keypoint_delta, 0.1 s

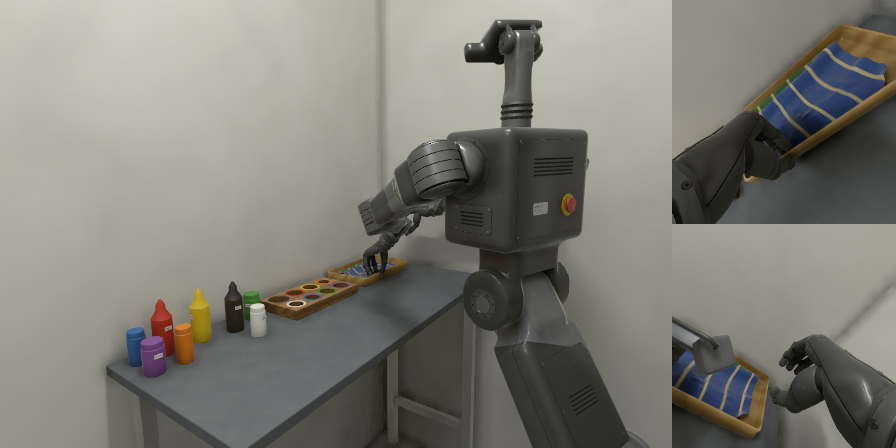R 256 277 1592, -42 85 30, -69 -52 50, 35, tips 16 24 124, 21 73 125, 4 74 125, -13 74 122, -28 76 109. L 142 420 1459, 3 100 -3, 78 -4 -62, 3, tips 15 -34 125, 22 -51 126, 4 -52 126, -12 -51 121, -27 -49 109. Base. Camera 448, 0 16 99, 100 3 0

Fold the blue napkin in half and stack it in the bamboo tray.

R512528492483491509492491501t499502501i500497501m500496500r500495500l501495500 L500501501496499502503499497t500493498i499504499m499502499r499501500l500499500 B500500500
